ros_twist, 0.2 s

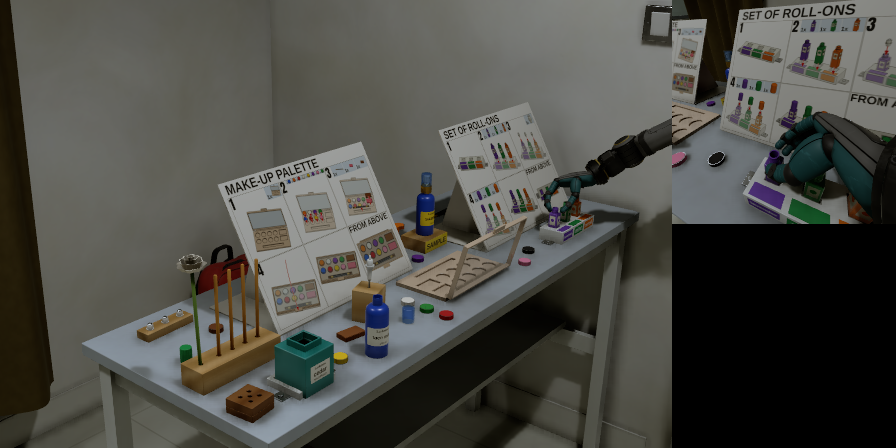R 556 -82 76, 2 69 -73, 100 -2 0, 22, tips 13 21 104, 18 56 105, 3 56 105. Base. Camera -245 1762 739, 59 -73 -34, -78 -63 0

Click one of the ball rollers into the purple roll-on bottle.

twist: {linear: {x: 0.013, y: 0.114, z: 0.148}, angular: {x: -0.40, y: 0.01, z: 0.13}}
gripper: {position: 0.020}
thumb: {thumb_x: -0.001, thumb_y: -0.008, thumb_z: 0.000}
index: {index_x: 0.000, index_y: -0.003, index_z: 0.003}
middle: {middle_x: 0.000, middle_y: -0.004, middle_z: 0.005}
cmd_vel: {linear: {x: 0.000, y: 0.000}, angular: {z: 0.00}}
